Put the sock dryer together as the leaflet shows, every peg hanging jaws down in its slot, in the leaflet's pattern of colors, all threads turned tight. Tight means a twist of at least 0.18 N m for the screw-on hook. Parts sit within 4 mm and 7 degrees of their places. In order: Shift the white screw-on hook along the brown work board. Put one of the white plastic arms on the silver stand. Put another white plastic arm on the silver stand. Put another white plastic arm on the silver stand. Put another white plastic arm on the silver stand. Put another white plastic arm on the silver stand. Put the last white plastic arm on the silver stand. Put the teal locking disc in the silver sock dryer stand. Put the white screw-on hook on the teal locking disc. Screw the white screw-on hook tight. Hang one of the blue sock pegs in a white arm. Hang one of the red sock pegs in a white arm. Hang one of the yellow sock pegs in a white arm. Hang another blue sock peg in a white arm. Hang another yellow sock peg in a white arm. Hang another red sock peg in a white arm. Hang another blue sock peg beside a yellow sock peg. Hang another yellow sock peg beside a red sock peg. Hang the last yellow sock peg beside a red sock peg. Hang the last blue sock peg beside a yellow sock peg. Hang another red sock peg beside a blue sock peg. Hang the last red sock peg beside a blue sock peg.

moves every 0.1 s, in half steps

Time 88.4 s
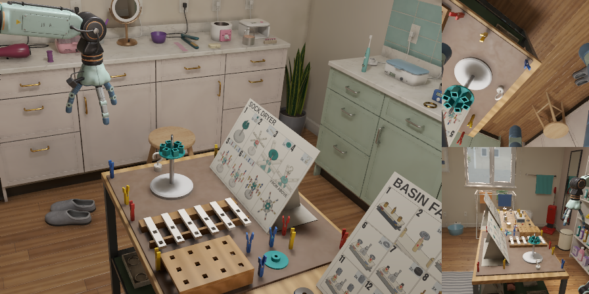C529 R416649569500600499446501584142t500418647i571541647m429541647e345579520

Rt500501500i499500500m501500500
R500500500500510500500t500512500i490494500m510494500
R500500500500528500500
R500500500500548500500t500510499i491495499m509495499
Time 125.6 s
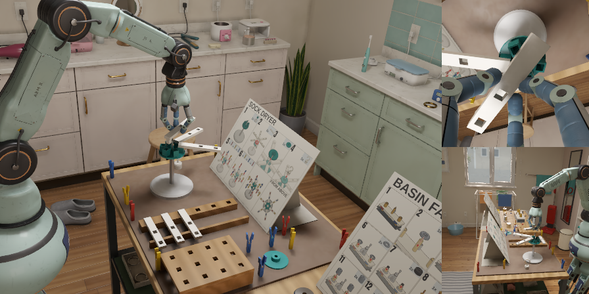C529 R475667582501600504411499546020t500474647i506508647m485509644e412570529

R450460575498412495500
R451476572498422496500
R454498564499432498500
R466534546498438496500
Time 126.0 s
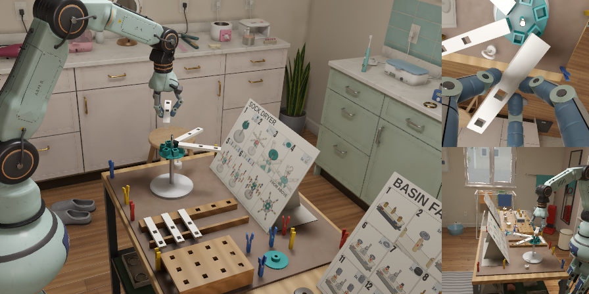C529 R464663599502600503402502481020t500474647i506508647m485509644e408570535

R480560529498444496500
R491562513499460498500
R495548504500478500500
R498528501
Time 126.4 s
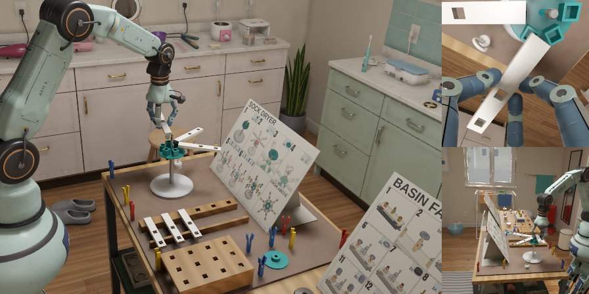C529 R461674601502600502410503457020t500474647i506508647m485509644e410573540

R500508500502498499500
hold
hold
R501502497497494497500
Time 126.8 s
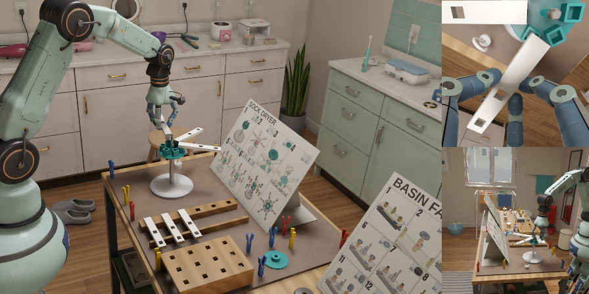C529 R461675601502600503410503456020t500474647i506508647m485509644e410573540

R500502496495486494500
R501504497
R500504500499496498500
R500506500
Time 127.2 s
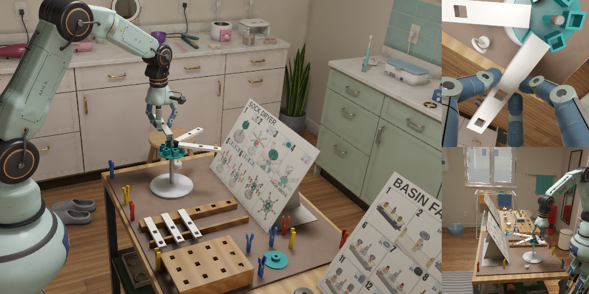C529 R462676601505600500414505449020t500474647i506508647m485509644e410573540

R500508500
R500512500
R500516500
R500518500
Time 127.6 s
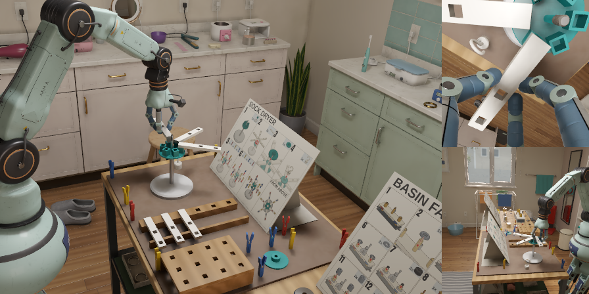C529 R462679601505600500414505449020t500474647i506508647m485509644e410574541

R502520499
R501520497
R499516498
R500508500
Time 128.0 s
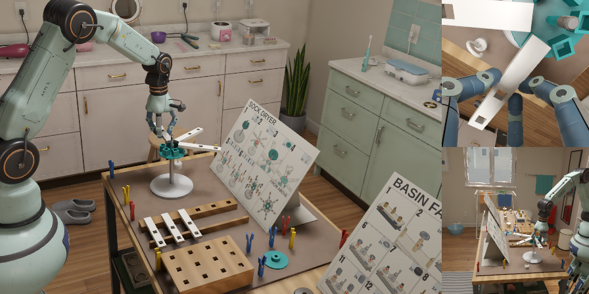C529 R462683600505600500414505449020t500474647i506508647m485509644e411575542

hold
hold
R501496497508502503500
R503492497515502509500
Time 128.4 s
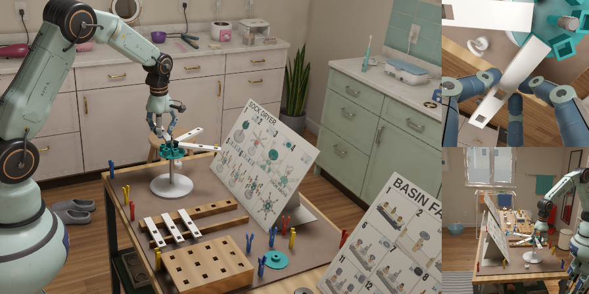C529 R462682600504600504413505450020t500474647i505508646m485509644e411575541

R505490496518502510500
R505492496517502508500
R504500498511502506500
R502506499
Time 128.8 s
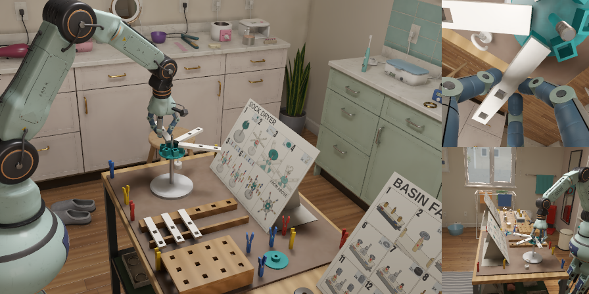C529 R462682600498599514412505452019t500475647i505509646m485509645e412574538

hold
hold
hold
Rt500505498i499496498
R502502499t500502499i507500500m496502501
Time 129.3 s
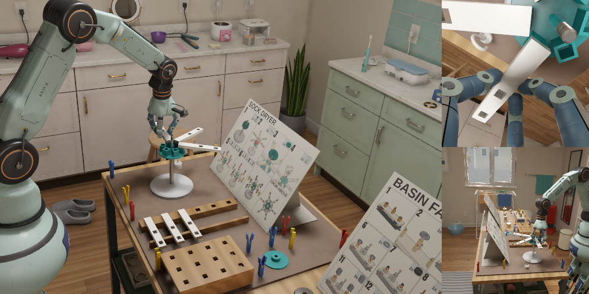C529 R462682600498599514412505452019t500474647i504509646m485509645e412574538

Rt500499500i516505501m492504502
Rt500498500i518507501m492505502
Rt500497499i518506500
Rt500498500i511502500
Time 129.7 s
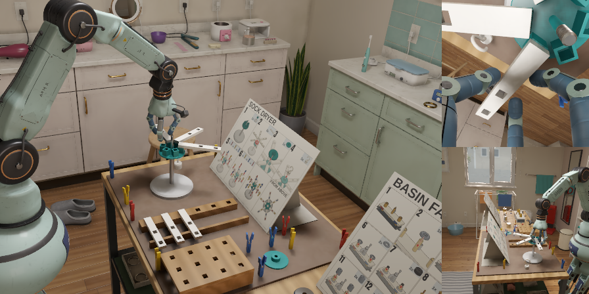C529 R462683600498599514412505452039t500472646i523515646m477514646e413574538

Ri504500500
Rm499500500
R498488501m498501500
R500466500
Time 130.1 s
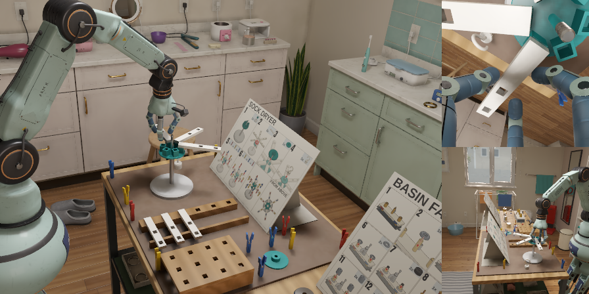C529 R462681600498599514412505452041t500472647i525515646m476514647e412573538

R507452486499514503500
R519450465498540505500
R533454441498564510500
R542462424497580512500
